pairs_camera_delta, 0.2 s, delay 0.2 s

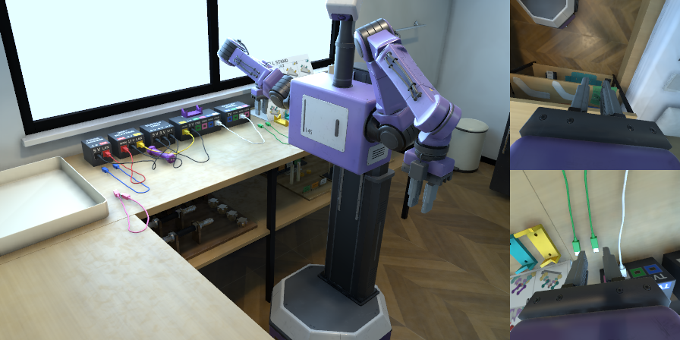R 30 -284 2171, -4 87 49, -83 24 -50, 30. L 378 77 1021, 0 89 45, 63 35 -69, 24. Base. Camera 801, 0 -89 -45

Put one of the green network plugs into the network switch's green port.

R: position x=+1 y=+9 z=+5 rotation rx=-0.2 ry=+0.3 rz=+0.0 | L: position x=+0 y=+0 z=+0 | base forward=+0 left=+0 turn_left=+0.0
